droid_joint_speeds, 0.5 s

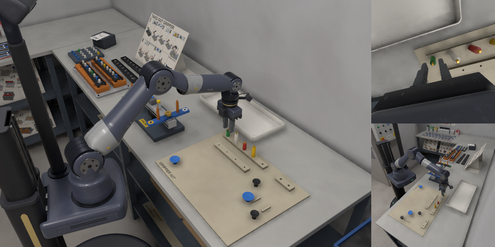R joints -13 58 47 0 75 -2, 657 135 67, 0 0 -100, 25 -97 0, 30. Torso joints 486. Camera 144 -961 972, 23 77 -59, 95 -30 -3

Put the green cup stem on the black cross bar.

[0.00, 0.05, 0.04, 0.01, -0.10, 0.00, 0.73, 0.000]
